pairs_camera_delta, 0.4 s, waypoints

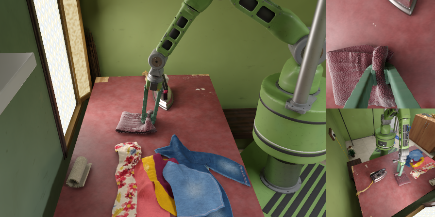R -70 51 1466, -16 83 54, 99 17 3, 13. Camera 1638, -1 -84 -54

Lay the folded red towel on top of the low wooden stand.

position x=-23 y=-118 z=-73 rotation rx=-0.1 ry=+0.2 rz=-0.2 grip=-7
